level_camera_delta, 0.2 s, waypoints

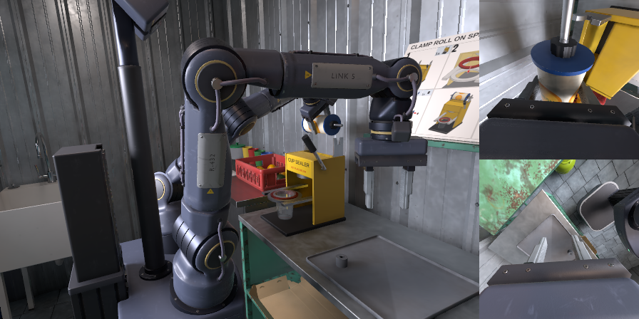R 266 208 523, 0 100 0, -98 0 20, 50. L 313 120 1145, 36 78 51, -76 57 -32, 72. Base. Camera 493, -1 21 98, 100 6 0

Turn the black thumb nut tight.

R500500500 L500504500501499500493 B500500500
